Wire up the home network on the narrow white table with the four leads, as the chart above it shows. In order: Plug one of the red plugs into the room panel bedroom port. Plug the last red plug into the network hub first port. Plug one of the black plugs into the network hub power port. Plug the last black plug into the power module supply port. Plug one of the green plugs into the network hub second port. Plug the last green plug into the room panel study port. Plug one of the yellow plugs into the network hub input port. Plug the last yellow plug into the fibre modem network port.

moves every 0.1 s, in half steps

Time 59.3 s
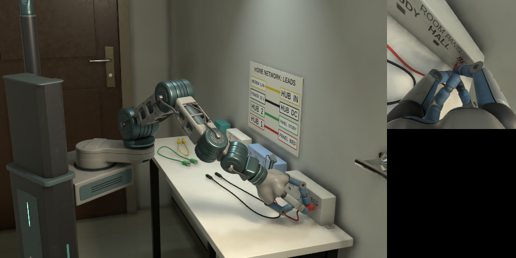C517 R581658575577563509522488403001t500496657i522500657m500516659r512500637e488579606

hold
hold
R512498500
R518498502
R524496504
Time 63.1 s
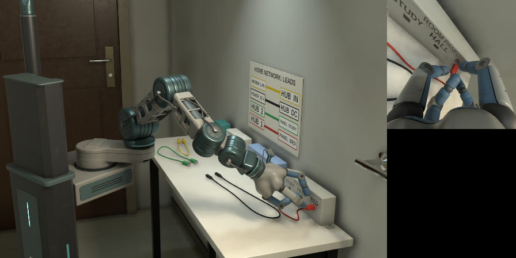C517 R579652577577563511524487404021t500480658i535500657m500520657r512500637e486576608

R467466560500482506500
R463472582498474508500
R461482594498466510500
R463490600498458512500
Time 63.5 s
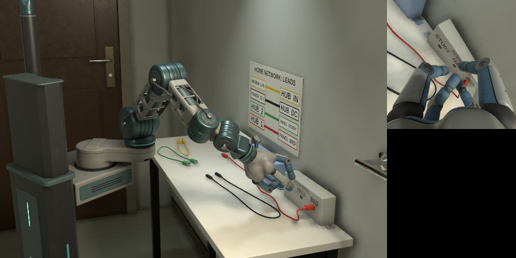C517 R571647595569568525544488411021t500480658i535500657m500520657r512500637e482568615

R461496599498456514500
R461498601496456512500
R463500602496454512500
R463500600496454512500
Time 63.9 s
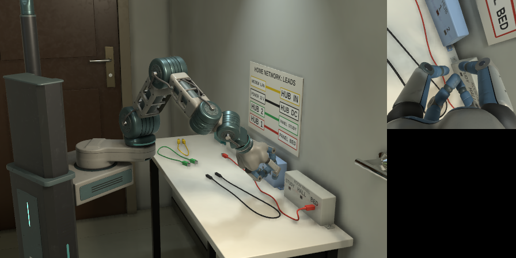C517 R562647617552574542571490431021t500480658i535500657m500520657r512500637e482564621

R463500600494456512500
R463500602492456510500
R463500602492456510500
R465498600492456510500
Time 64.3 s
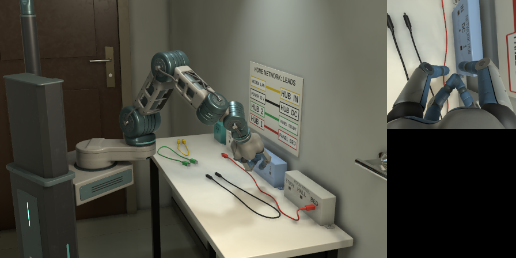C517 R554647639531580551590493457021t500480658i535500657m500520657r512500637e483560631

R463498602490456508500
R463500602490458508500
R463500602490458508500
R465500602488456506500
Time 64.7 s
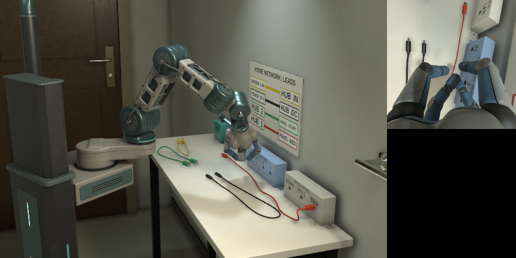C517 R545647661510585551599495489021t500480658i535500657m500520657r512500637e484557644

R463498602488456504500
R463498602488458504500
R463498602488458502500
R463500604488458500500
